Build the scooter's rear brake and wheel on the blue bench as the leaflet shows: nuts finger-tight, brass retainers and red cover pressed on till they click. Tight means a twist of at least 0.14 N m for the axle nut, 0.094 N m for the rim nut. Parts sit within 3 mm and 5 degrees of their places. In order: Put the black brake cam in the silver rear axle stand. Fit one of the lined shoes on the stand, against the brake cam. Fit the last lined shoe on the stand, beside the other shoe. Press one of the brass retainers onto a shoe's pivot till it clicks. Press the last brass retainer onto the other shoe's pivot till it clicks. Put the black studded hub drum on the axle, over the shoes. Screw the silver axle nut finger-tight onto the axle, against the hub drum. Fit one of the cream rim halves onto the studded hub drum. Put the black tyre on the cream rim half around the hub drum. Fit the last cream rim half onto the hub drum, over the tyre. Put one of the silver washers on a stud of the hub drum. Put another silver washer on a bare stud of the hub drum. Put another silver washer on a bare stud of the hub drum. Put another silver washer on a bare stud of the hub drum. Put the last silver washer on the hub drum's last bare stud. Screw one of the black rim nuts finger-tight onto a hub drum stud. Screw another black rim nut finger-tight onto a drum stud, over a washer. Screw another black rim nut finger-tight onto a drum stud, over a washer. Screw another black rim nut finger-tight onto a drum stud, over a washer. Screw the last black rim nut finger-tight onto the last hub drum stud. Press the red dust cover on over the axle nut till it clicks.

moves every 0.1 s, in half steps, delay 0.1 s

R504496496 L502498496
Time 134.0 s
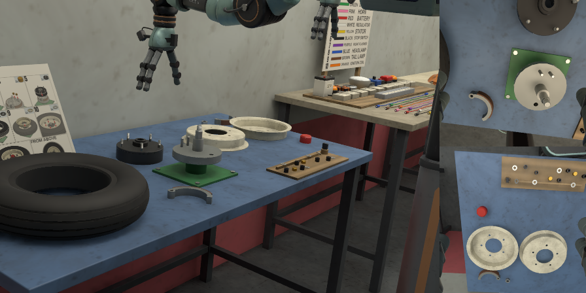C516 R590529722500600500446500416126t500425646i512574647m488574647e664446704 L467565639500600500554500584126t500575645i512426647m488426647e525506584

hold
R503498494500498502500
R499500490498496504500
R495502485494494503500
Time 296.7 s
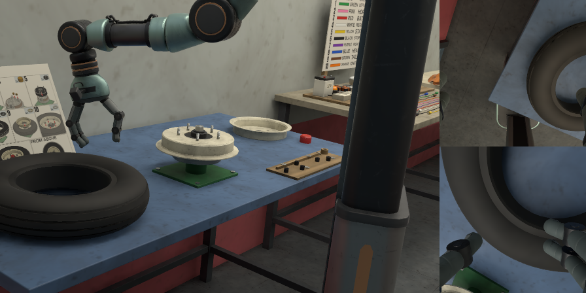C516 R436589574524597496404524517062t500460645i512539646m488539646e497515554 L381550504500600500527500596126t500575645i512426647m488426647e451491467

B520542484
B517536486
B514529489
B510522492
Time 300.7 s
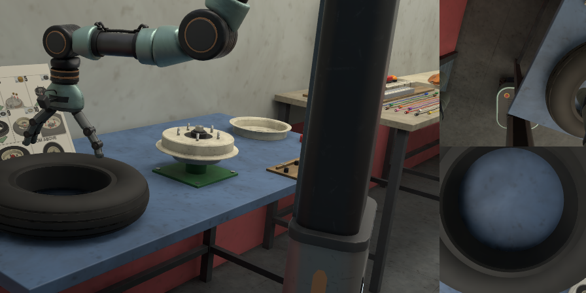C516 R423594560500600500405500532126t500412637i512587638m488587639e497521535 L367550496500600500532500595126t500575645i512426647m488426647e436491455

R504562496
R504556496
R502542498
R502534498
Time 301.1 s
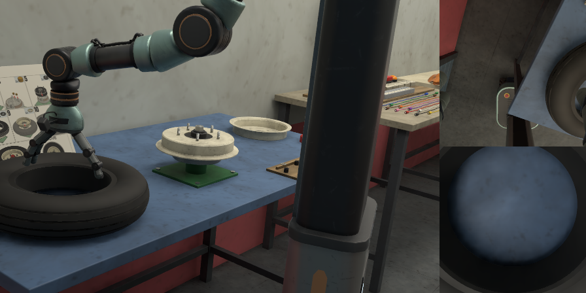C516 R423606559500600500405500532126t500412637i512587638m488587639e494519537 L367550496500600500532500595126t500575645i512426647m488426647e436491455

R504530498
R502530498
R502526500
R502516500
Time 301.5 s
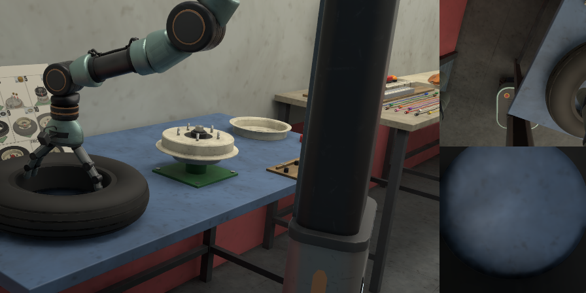C516 R423613559500600500405500532126t500412637i512587638m488587639e490517538 L367550496500600500532500595126t500575645i512426647m488426647e436491455

R502504500
R502500498498502500500
Rt500492494i500507495m500508494
R502496498t500486488i500515490m500516489
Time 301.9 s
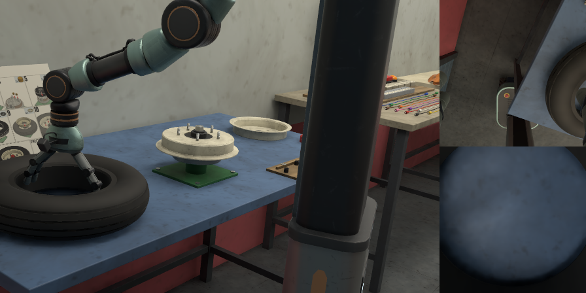C516 R423615559500600500405500532126t500412637i512587638m488587639e489516539 L367550496500600500532500595126t500575645i512426647m488426647e436491455

Rm500515490
hold
Rt500490492i500510493m500510493
Rt500488491i500512491m500511491
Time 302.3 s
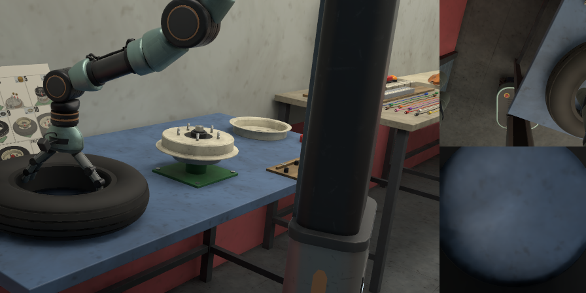C516 R423615559501600500405501532126t500407632i512594635m488594635e489516539 L367550496500600500532500595126t500575645i512426647m488426647e436491455

Rt500487490i500513490m500513490
Rt500485488i500515488m500514488
Rt500484486i500516486m500515487
Rt500482484i500517484m500517484
R498498500502500502500t500480482i500519482m500518482
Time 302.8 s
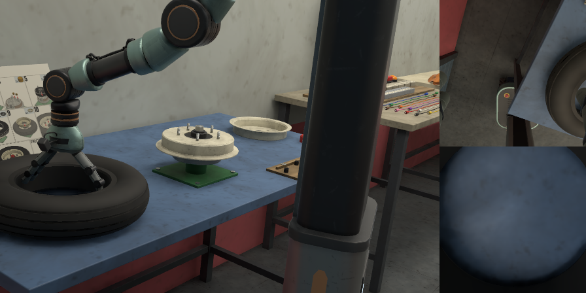C516 R424615559501600499405501532126t500407633i512594636m488595636e489516539 L367550496500600500532500595126t500575645i512426647m488426647e436491455

Rt500479480i500520480m500520480
Rt500478479i500521478m500521478
Rt500477477i500523476m500522476
Rt500475475i500524474m500523474
R498494500t500474473i500525472m500524472
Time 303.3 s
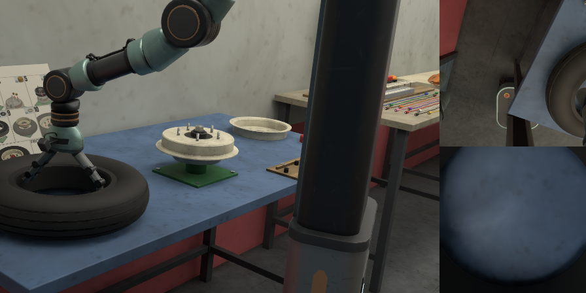C516 R424615559501600500405501532126t500407632i512594636m488595636e489516539 L367550496500600500532500595126t500575645i512426647m488426647e436491455

R498488500t500472471i500525470m500523472
R500476502i500525470m500521474
R503458506502502502500t500471470i500524471m500520475
R514438519502506504500t500470469i500522473m500518477
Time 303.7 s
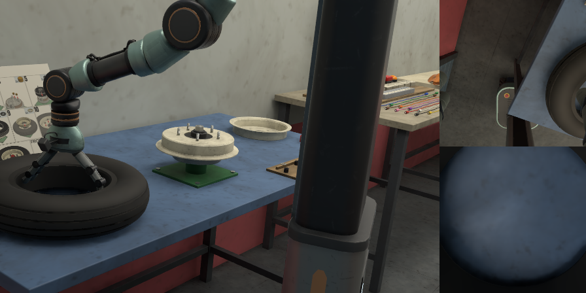C516 R424613560501600500406501533126t500408632i512595635m488596635e492518538 L366550496500600500532500595126t500575645i512426647m488426647e436491455

R534428541502512504500t500469468i500521474m500517477
R556424562500516500500t500468467i500520475m500517477
R564422570500518500500i500519476m500518477
R559422572500518500500t500469466i500518476m500518476
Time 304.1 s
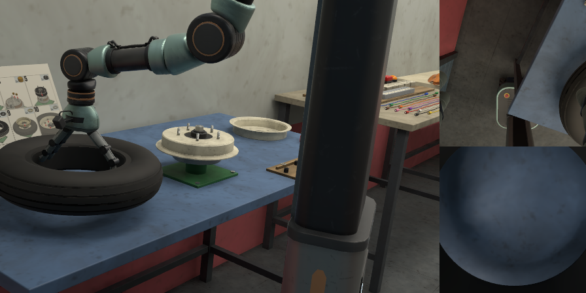C516 R434601571500600500410500543126t500407631i512594637m488594637e506523543 L367550496500600500532500595126t500575645i512426647m488426647e436492455

R558424570500516500500t500469466i500519476m500519476
R557422572500516500500i500520476m500519476
R558424568500516500500t500469465i500520475m500520475
R562424570502518500500t500469465i500520475m500520475
